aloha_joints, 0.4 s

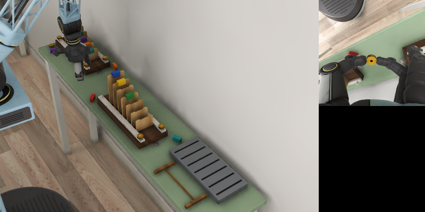R joints 8 38 42 133 -66 31 24, 487 209 94, 7 -3 -100, 43 90 0, 22, tips 0 -25 157, 30 100 175, 0 20 159, -30 105 172. Torso joints 569. Base. Camera -60 -1420 1284, 40 66 -63, 86 -51 0
[0.146, 0.667, 0.735, 2.323, -1.156, 0.535, 0.422, 0.14, 0.000, -0.025, 0.157, 0.030, 0.100, 0.175, 0.000, 0.020, 0.159, -0.030, 0.105, 0.172, 0.569, 0.000, 0.000, 0.000]

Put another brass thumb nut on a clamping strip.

[0.276, 0.638, 0.643, 2.349, -1.135, 0.475, 0.503, 0.04, 0.000, -0.020, 0.155, 0.030, 0.099, 0.175, 0.000, 0.012, 0.156, -0.030, 0.108, 0.170, 0.570, 0.000, 0.000, 0.000]
